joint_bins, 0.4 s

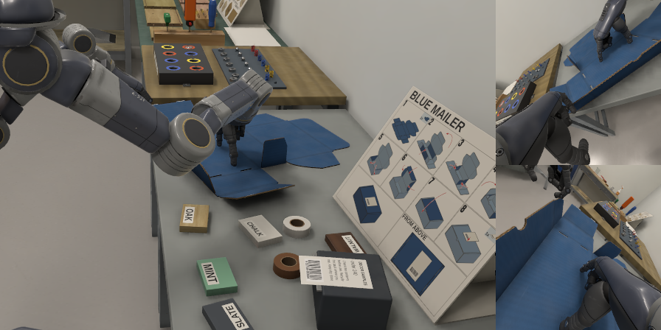R joints 16 58 -60 52 76 -67 -55, 590 -30 14, 1 1 -100, 25 97 1, 69, tips 15 -11 122, 15 102 125, 6 44 74, -10 41 66, -21 39 59. L joints 42 6 -45 122 5 -90 1, 424 185 59, 0 0 -100, -100 8 0, 34, tips 15 -12 112, 15 -79 112, 7 -44 74, -10 -40 66, -21 -39 59. Torso joints 552. Base. Camera -151 -1119 649, 53 71 -45, 82 -57 7

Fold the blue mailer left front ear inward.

128 128 128 127 128 128 128 142 128 128 128 128 128 128 128 128 128 128 128 128 128 128 128 122 165 118 99 144 134 152 95 128 128 128 128 127 128 128 128 128 128 128 128 128 128 128 128 128 128 128
